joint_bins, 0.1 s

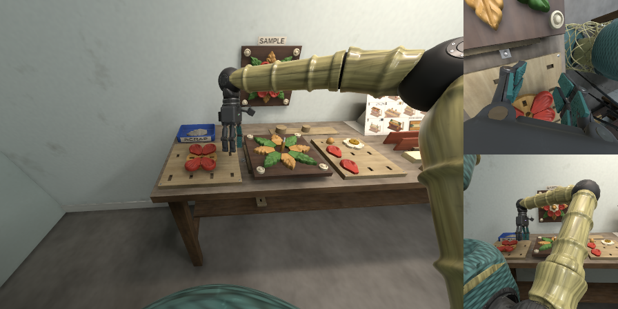R joints 121 6 72 87 -42 -93 -13, 616 171 69, -33 -14 -93, -94 11 32, 62. Torso joints 413. Camera 133 25 405, 76 24 -60, 30 -96 0

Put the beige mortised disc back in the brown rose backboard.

130 117 121 116 142 123 157 141 128
